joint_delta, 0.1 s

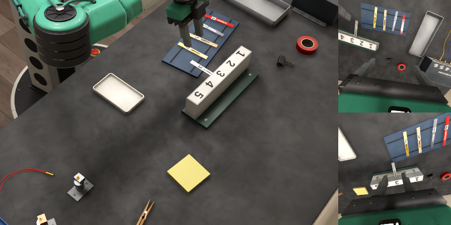R joints 101 32 -100 120 -100 81 -83, 516 -83 148, 26 0 -97, 14 99 4, 40. L joints 95 30 -81 89 94 -102 60, 628 127 247, 0 0 -100, 0 100 0, 110. Torso joints 582. Camera 904 -920 1061, -28 52 -81, 85 52 4

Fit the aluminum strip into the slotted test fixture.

done
